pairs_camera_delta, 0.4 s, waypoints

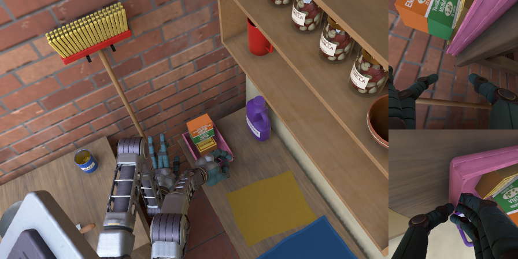R 156 168 1913, 53 -19 83, -51 -85 12, 0, tips 0 -11 230, 37 9 233, 0 17 235, -37 2 230. L -125 133 2019, 17 -75 64, 42 64 64, 90, tips 0 61 232, 37 -164 207, 0 -58 235, -37 -164 207. Camera 1798, -13 -50 -85

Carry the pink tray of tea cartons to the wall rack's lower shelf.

R: position x=-37 y=+24 z=-9 rotation rx=-1.1 ry=-2.5 rz=-4.8 thumb thumb_x=+0 thumb_y=+16 thumb_z=-7 index index_x=+0 index_y=-10 index_z=-4 middle middle_x=+0 middle_y=-18 middle_z=-7 ring ring_x=+0 ring_y=+1 ring_z=-1 | L: position x=+2 y=-1 z=+0 rotation rx=+0.4 ry=-0.2 rz=+0.1 grip=-1 thumb thumb_x=+0 thumb_y=+0 thumb_z=+0 index index_x=+0 index_y=-1 index_z=+0 middle middle_x=+0 middle_y=+0 middle_z=+0 ring ring_x=+0 ring_y=-1 ring_z=+0
